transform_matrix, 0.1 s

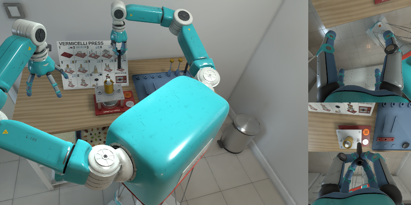R 503 -192 360, -1 0 -100, -97 -23 1, 12, tips 0 -12 123, 12 0 123, 0 13 124, -13 0 123. L 449 207 409, 0 0 -100, 0 -100 0, 126, tips 0 73 123, 73 0 123, 0 -73 123, -73 0 123. Base. Camera -186 401 973, 39 -56 -73, -73 -67 12
right matrix: 0.230 -0.973 -0.008 0.503 -0.973 -0.230 -0.002 -0.192 0.000 0.008 -1.000 0.360; gripper: 0.012; thumb: 0.000 -0.012 0.123; index: 0.012 0.000 0.123; middle: 0.000 0.013 0.124; ring: -0.013 0.000 0.123
left matrix: 1.000 0.000 -0.002 0.449 0.000 -1.000 0.000 0.207 -0.002 0.000 -1.000 0.409; gripper: 0.126; thumb: 0.000 0.073 0.123; index: 0.073 0.000 0.123; middle: 0.000 -0.073 0.123; ring: -0.073 0.000 0.123
base: 0.000 0.000 0.000

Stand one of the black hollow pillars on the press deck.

right matrix: 0.230 -0.973 -0.004 0.521 -0.973 -0.230 0.000 -0.140 0.000 0.004 -1.000 0.346; gripper: 0.000; thumb: 0.000 0.000 0.116; index: -0.006 0.000 0.111; middle: 0.000 -0.008 0.112; ring: 0.005 0.000 0.112
left matrix: 1.000 0.000 -0.001 0.449 0.000 -1.000 0.000 0.207 -0.001 0.000 -1.000 0.409
